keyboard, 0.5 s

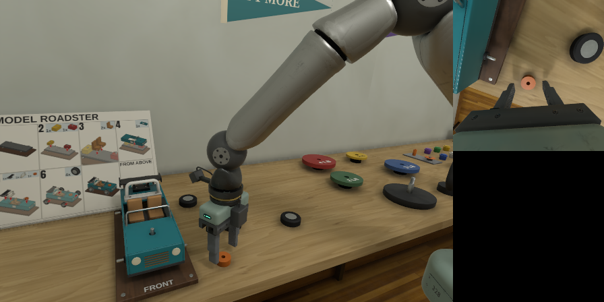R 7 374 469, 0 100 0, 59 0 80, 58. Base. Camera 1250, 1 31 95, 100 -3 0

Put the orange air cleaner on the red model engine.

> f18 x30
